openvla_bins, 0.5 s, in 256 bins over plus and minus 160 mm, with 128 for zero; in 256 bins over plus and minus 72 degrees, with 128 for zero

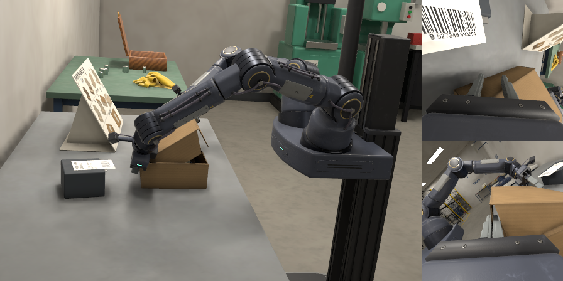R -56 -70 1789, 18 33 -93, -89 46 0, 2. L -226 68 1589, -28 45 85, 7 -87 49, 40. Base. Camera 1392, 8 -96 -28

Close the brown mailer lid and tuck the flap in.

151 139 135 134 141 88 0 128 128 128 128 128 128 92 128 128 128
